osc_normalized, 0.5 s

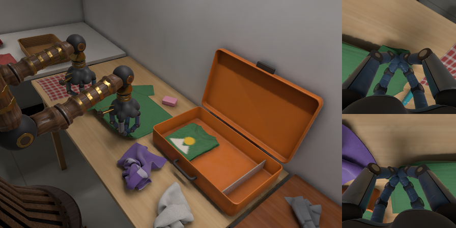R 536 -139 47, 0 0 -100, 69 72 0, 4, tips 0 -14 175, 9 -1 172, 0 10 173, -11 2 173. L 468 147 79, 0 1 -100, -94 35 0, 5, tips 0 14 174, 9 1 172, 1 -11 173, -10 0 173. Base. Camera 101 -931 850, 52 59 -61, 79 -61 8

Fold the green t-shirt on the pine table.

[0.009, 0.000, 0.005, 0.000, 0.000, 0.000, 1.00, 0.000, 0.000, 0.000, 0.000, 0.000, 0.000, 0.000, 0.000, 0.000, 0.000, 0.000, 0.000, 0.014, -0.001, 0.015, 0.002, 0.000, -0.009, 1.00, 0.000, 0.000, 0.000, 0.000, 0.000, 0.000, 0.000, 0.000, 0.000, 0.000, 0.000, 0.000, 0.000, 0.000, 0.000]
